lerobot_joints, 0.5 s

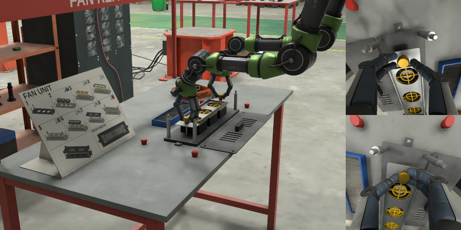R joints -4 9 79 11 -49 163, 583 -173 87, 0 0 -100, -96 -29 0, 16, tips 0 -17 145, 12 15 145, -12 16 145. L joints -4 8 80 10 -49 164, 582 170 89, 0 0 -100, 96 -28 0, 27, tips 0 23 146, 12 -21 147, -12 -22 147. Torso joints 836. Base. Camera -132 1615 647, 45 -83 -32, -88 -47 -1
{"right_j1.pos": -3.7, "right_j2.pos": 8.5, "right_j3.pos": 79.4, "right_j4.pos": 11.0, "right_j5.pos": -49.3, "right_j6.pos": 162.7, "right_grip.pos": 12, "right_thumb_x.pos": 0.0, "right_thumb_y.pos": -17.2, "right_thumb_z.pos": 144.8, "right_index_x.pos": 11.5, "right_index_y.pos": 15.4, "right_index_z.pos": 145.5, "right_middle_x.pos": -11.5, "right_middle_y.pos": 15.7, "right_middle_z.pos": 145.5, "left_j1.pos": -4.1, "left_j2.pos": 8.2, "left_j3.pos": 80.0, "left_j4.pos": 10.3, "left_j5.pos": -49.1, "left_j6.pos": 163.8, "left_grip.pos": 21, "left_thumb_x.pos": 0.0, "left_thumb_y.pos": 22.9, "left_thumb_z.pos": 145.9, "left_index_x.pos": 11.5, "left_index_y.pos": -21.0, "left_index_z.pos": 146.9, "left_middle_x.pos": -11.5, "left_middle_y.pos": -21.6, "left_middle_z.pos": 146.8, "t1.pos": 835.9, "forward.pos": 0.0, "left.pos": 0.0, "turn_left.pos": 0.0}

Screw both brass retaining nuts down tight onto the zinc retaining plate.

{"right_j1.pos": 2.1, "right_j2.pos": 15.4, "right_j3.pos": 70.4, "right_j4.pos": 39.2, "right_j5.pos": -75.2, "right_j6.pos": 101.6, "right_grip.pos": 23, "right_thumb_x.pos": 0.0, "right_thumb_y.pos": -25.5, "right_thumb_z.pos": 144.3, "right_index_x.pos": 11.5, "right_index_y.pos": 22.8, "right_index_z.pos": 145.8, "right_middle_x.pos": -11.5, "right_middle_y.pos": 23.4, "right_middle_z.pos": 145.6, "left_j1.pos": 1.7, "left_j2.pos": 14.6, "left_j3.pos": 71.3, "left_j4.pos": 38.7, "left_j5.pos": -72.6, "left_j6.pos": 104.3, "left_grip.pos": 3, "left_thumb_x.pos": 0.0, "left_thumb_y.pos": 7.8, "left_thumb_z.pos": 142.4, "left_index_x.pos": 11.5, "left_index_y.pos": -11.5, "left_index_z.pos": 145.0, "left_middle_x.pos": -11.5, "left_middle_y.pos": -12.5, "left_middle_z.pos": 144.8, "t1.pos": 836.0, "forward.pos": 0.0, "left.pos": 0.0, "turn_left.pos": 0.0}
